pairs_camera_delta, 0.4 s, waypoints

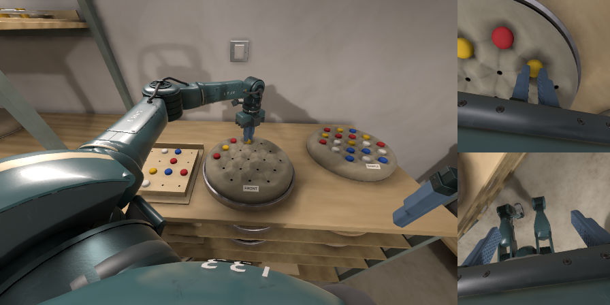R 288 111 182, 0 76 65, 80 38 -45, 110. L 84 -64 659, 0 77 64, 86 -33 39, 14. Base. Head 36 40. Camera 474, 0 -77 -64

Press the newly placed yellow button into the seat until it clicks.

R: position x=+0 y=+0 z=+1 rotation rx=-0.1 ry=+0.0 rz=+0.0 | L: position x=-1 y=+21 z=+18 rotation rx=-0.1 ry=-0.1 rz=+0.1 | base forward=+0 left=+0 turn_left=+0.0
